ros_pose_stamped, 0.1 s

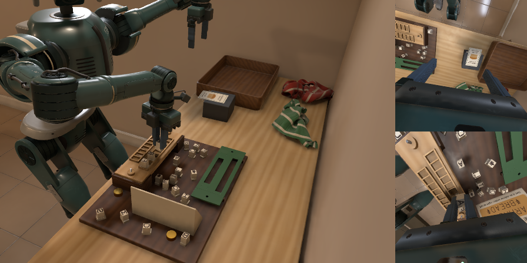R 400 -100 133, -3 -3 -100, 97 -24 -2, 17. L 356 278 334, 0 0 -100, 0 100 0, 110. Base. Camera 781 -811 715, -29 78 -55, 92 38 6
right_pose: {position: {x: 0.4002, y: -0.1005, z: 0.1328}, orientation: {x: 0.789, y: 0.615, z: -0.023, w: 0.003}}
right_gripper: {position: 0.0167}
left_pose: {position: {x: 0.3558, y: 0.2779, z: 0.3345}, orientation: {x: 0.000, y: -1.000, z: 0.001, w: 0.000}}
left_gripper: {position: 0.1100}
base: {forward: 0.0000, left: 0.0000, turn_left: 0.000}

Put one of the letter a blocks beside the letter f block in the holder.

right_pose: {position: {x: 0.3807, y: -0.1248, z: 0.1278}, orientation: {x: 0.726, y: 0.687, z: -0.032, w: 0.006}}
right_gripper: {position: 0.0000}
left_pose: {position: {x: 0.3556, y: 0.2779, z: 0.3345}, orientation: {x: 0.000, y: -1.000, z: 0.000, w: 0.000}}
